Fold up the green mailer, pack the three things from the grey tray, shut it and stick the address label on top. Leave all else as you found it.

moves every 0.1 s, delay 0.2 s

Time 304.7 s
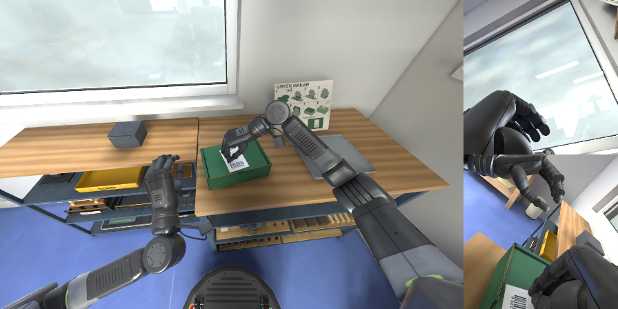C547 R503604337480598498403479489000t515546622i522552626m504549625r487551622l473553610e587590294 L462588322503528596532591473016t515468625i522437625m504437625r488437621l473435609e397616240 E500542

R500504501t501503499i498494498m500499500
Rt501501500i498495498m500501500
R500501500t501507497i498491496m500499499
R500495500t502512495i499488495m500497498
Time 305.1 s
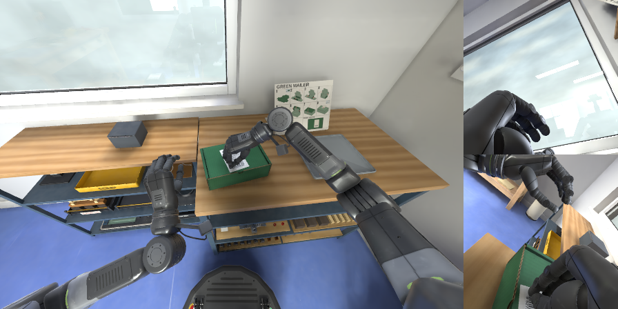C547 R503607337479598498403479489000t515545622i522553626m504548624r487551622l473553610e588591293 L462588322503528596532591473016t515468625i522437625m504437625r488437621l473435609e398616240 E500542

R504489501
R518490508
R532497513m501497499
R526505510
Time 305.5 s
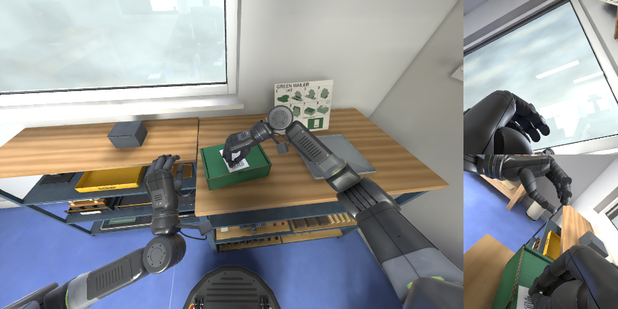C547 R504604337479598498403479489000t515546622i523552626m504549624r487551622l473553610e589590294 L462588322503528596532591473016t515468625i522437625m504437625r488437621l473435609e398616239 E500542

R511509504
R501508500
R500504499t501508497i497491497m500498499
Rt500498500i498497499m499501500
